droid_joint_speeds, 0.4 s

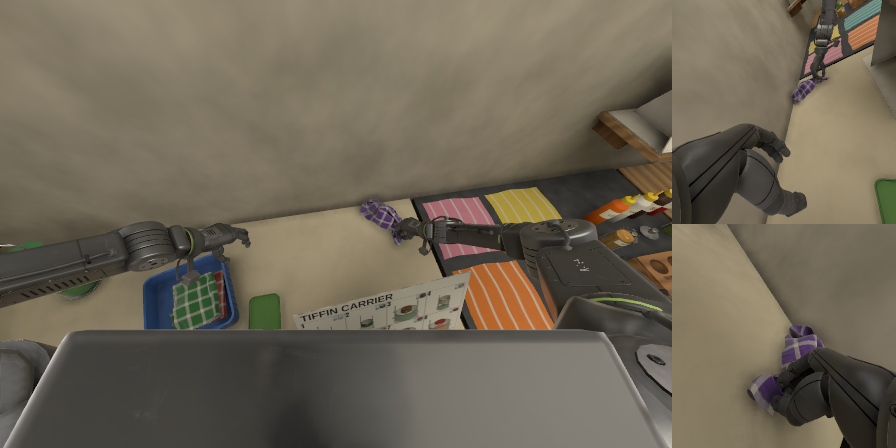R joints 54 39 -115 57 19 12 56, 506 -248 815, 5 5 -100, 73 68 7, 1, tips 14 34 102, 19 48 105, 5 48 104, -9 36 47, -18 35 43. L joints 79 88 -117 133 44 -28 25, 347 258 1042, 0 0 -100, -77 64 0, 45, tips 12 -10 105, 20 -68 106, 5 -68 105, -8 -34 55, -18 -32 50. Torso joints 923. Base. Head 0 60. Camera 119 1 1576, 50 0 -87, 0 -100 0

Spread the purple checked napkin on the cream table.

[0.30, 0.17, -0.18, 0.44, 0.00, -0.21, 0.11, 1.00, 0.000, 0.000, 0.000, 0.000, 0.000, 0.000, 0.000, 0.000, 0.000, 0.000, 0.000, 0.000, 0.000, 0.000, 0.000, 0.00, 0.01, 0.00, 0.01, -0.01, 0.00, 0.00, 0.44, 0.000, 0.000, 0.000, 0.000, 0.000, 0.000, 0.000, 0.000, 0.000, 0.000, 0.000, 0.000, 0.000, 0.000, 0.000, 0.000, 0.000, 0.000, 0.000, 0.00, 0.00]
